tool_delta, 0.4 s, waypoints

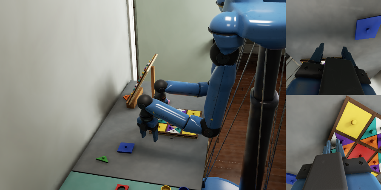R 45 1025 1599, -7 98 20, 94 0 34, 18. L -8 983 1340, 7 99 12, -84 0 53, 60. Base. Camera 1858, -2 48 88, 100 4 0

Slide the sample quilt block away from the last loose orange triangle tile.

R520519474500498500507 L421576488494467478500 B500500500
